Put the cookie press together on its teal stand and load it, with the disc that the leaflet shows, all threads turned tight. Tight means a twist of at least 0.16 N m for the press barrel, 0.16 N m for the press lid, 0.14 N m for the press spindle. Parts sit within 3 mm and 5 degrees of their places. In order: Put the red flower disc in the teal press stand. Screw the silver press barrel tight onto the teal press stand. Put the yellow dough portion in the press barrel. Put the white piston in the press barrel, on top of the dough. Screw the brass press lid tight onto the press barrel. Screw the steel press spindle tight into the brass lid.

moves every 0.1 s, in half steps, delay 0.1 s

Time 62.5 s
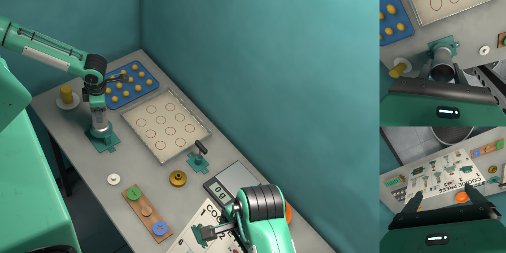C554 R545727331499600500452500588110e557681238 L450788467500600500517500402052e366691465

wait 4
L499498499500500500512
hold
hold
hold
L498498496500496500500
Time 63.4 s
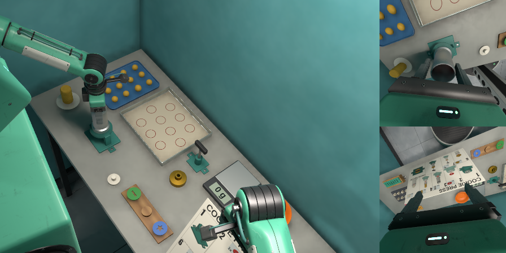C554 R545727331499600500452500588110e557681238 L450788467500600500517500402064e366691465

L500500497499460499500
L500502500499418499500
L499502499500394500500
L499500499501388501500
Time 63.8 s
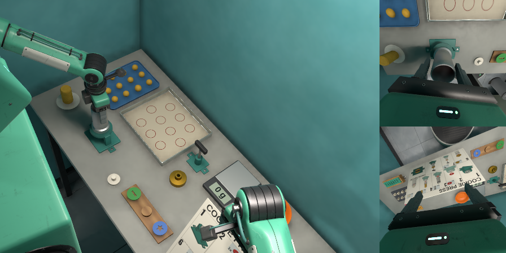C554 R545727331499600500452500588110e557681238 L450788467501600500554499416064e366692464

L499498499501388501500e492532479
L500498497500388500500
L498500496500388500500
L499498499500388500500
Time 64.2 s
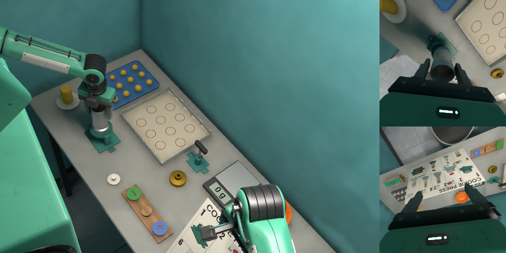C554 R545727331499600500452500588110e557681238 L450788467500600500596500472064e364698460

L499498499500390500500e492540470
L499498499500388500500
L497498497499388501500
L499498499499388501500e498550459
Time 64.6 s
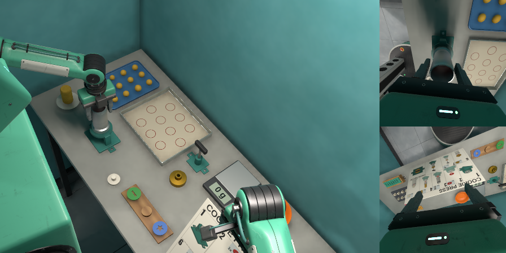C554 R545727331499600500452500588110e557681238 L450788467501600500581499559064e361705454

L500500497501388501500
L500498497501388501500
L500498497500388500500
L499498499500388500500e512560442
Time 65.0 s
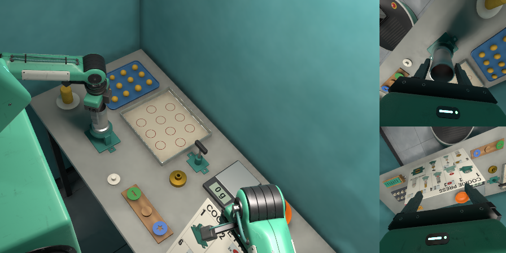C554 R545727331499600500452500588110e557681238 L450788467501600500512500599064e361715445

L497500497500390503500
L497498497500390503500
L500498500500388500500
L500498500501388499500
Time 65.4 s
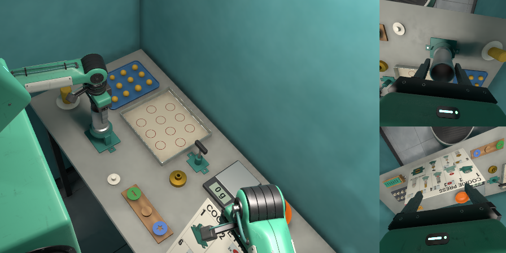C554 R545727331499600500452500588110e557681238 L450788467500600500435500576064e363728432

L499500499501388501500
L500498497501396501460
L500498497500430500460
L499498499500472500460
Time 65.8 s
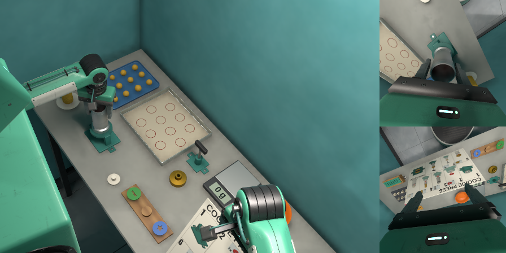C554 R545727331499600500452500588110e557681238 L450788467500600500401500516061e370739418

L499498499500496500490
L499498499500502500490
L499498499500502500490
hold
hold
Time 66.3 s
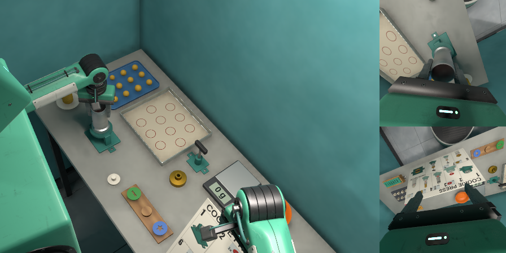C554 R545727331499600500452500588110e557681238 L450788467500600500400500504051e372741416

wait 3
L500498497
hold
L501498496
hold
hold
L500498497500546500500
L500498497500590500500
L500498497500610500500
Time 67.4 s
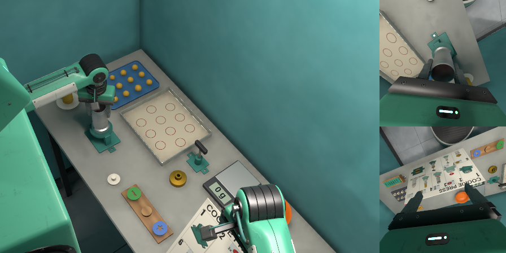C554 R545727331499600500452500588110e557681238 L450788467500600500401500516051e370739418

L500498497500612500500
L500498497500612500500
L500498497500614500500e482446563
L498498496500614500500
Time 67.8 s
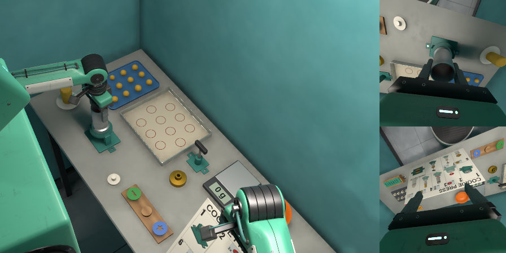C554 R545727331499600500452500588110e557681238 L450788467500600500444500583051e363727433

L497498497500612500500
L499498499500612500500
L499498499500612500500
L499498499500614500500e504452545
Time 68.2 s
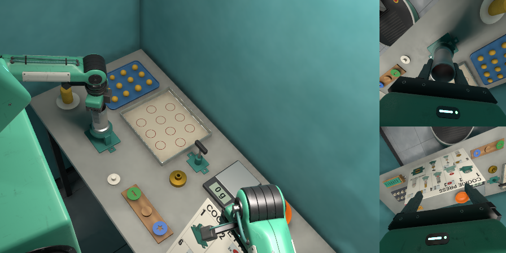C554 R545727331499600500452500588110e557681238 L450789467500600500522500598051e361715445

L499498499500612500500
L499498499500610500500
L499498499500612500500
L500498500500612500500
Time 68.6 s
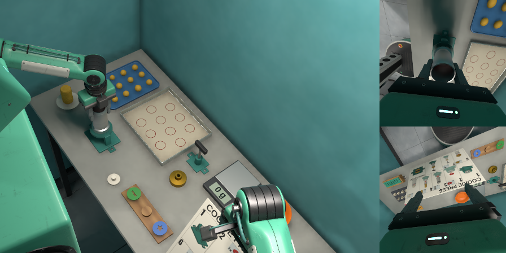C554 R545727331499600500452500588110e557681238 L450789466500600500587500550051e362705455

L500498500500612500500e510474524
L500498500499612499500
L500498500499612499500
L500498500500612497500
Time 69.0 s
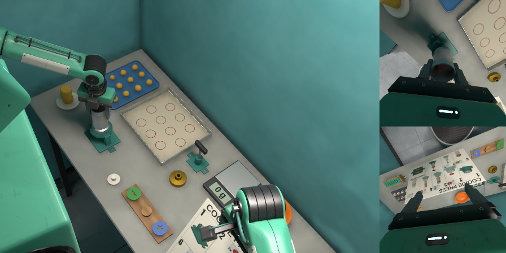C554 R545727331499600500452500588110e557681238 L450789466500600500595500470051e364698460

L501498501500612497500
L503498500500612497500
L503498500499606499500
L503498500499568499500
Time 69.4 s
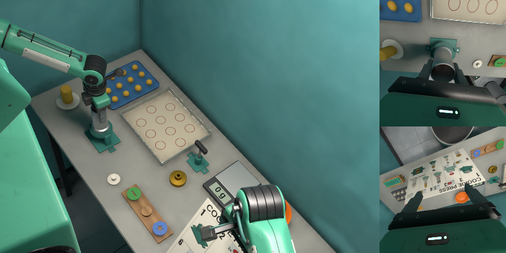C554 R545727331499600500452500588110e557681238 L449789467500600500544500410051e366692464

hold
hold
hold
L499498499500500500500
hold
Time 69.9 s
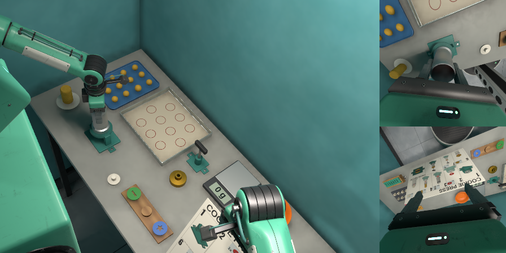C554 R545727331499600500452500588110e557681238 L449789467500600500515500401051e367691465

hold
hold
L499498499500500500500
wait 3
L499498499500500500513
hold
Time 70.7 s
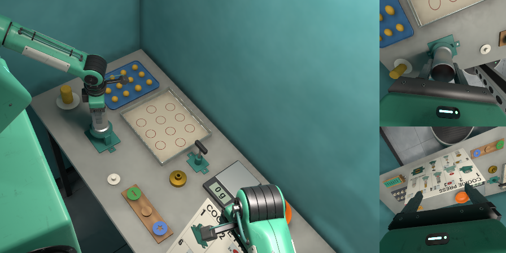C554 R545727331499600500452500588110e557681238 L449789467500600500515500401051e367691465

hold
hold
L500498497500488500500
L501498496499448499500
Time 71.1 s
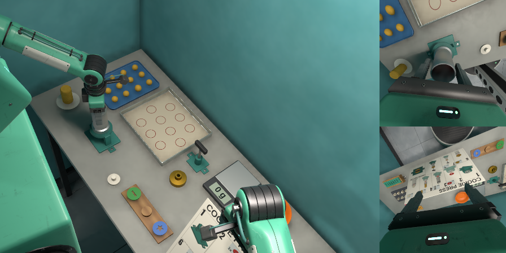C554 R545727331499600500452500588110e557681238 L449789467500600500516500401064e367691465

L503498497499410499500
L501498499500392500500
L500498500501390501500
L497500497501388501500
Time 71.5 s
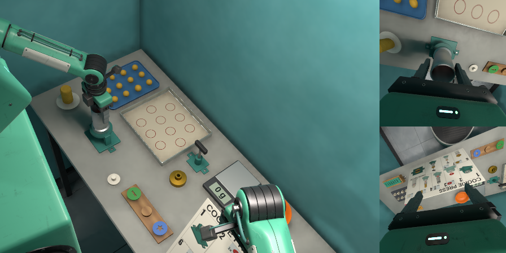C554 R545727331499600500452500588110e557681238 L450789467500600500572500430064e366693464

L499498499500388500500e490530479
L500498497500386500500
L498498496500386500500
L500498497501386501500
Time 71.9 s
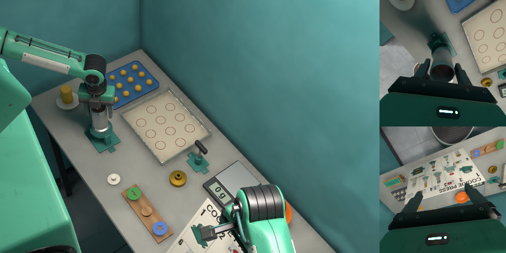C554 R545727331499600500452500588110e557681238 L450789467500600500600500505064e364698460

L499498499501388501500e492540470
L499498499500388500500
L499498499500388500500
L499498499500390500500e498550459
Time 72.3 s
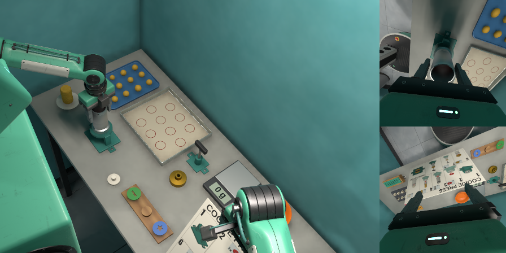C554 R545727331499600500452500588110e557681238 L450789467501600500564500577064e361705454

L497500497500388500500
L498498496500388500500
L500498497499388501500
L500498497499386501500
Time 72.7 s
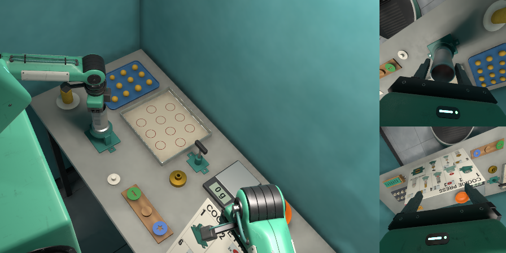C554 R545727331499600500452500588110e557681238 L450789467501600500488500599064e360716445

L499500499501388501500e517564436
L499498499501388501500
L499498499500388500500
L500498500500388500500
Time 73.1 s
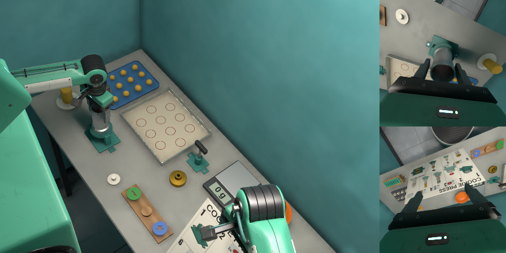C554 R545727331499600500452500588110e557681238 L450789467500600500425500566064e363728432

L500500497501398501460
L500500497501438501460
L499498499500478500460
L500498500500498500490
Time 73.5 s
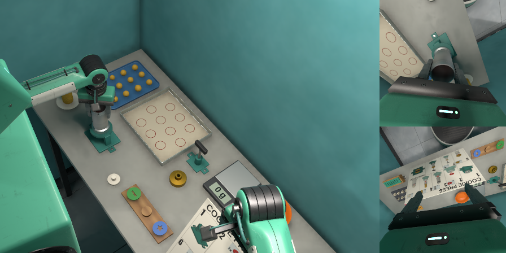C554 R545727331499600500452500588110e557681238 L450789467500600500400500504051e369738420

L500498500500502500490
L500498500500500500490
L500498500500500500500
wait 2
L500498500500548500500
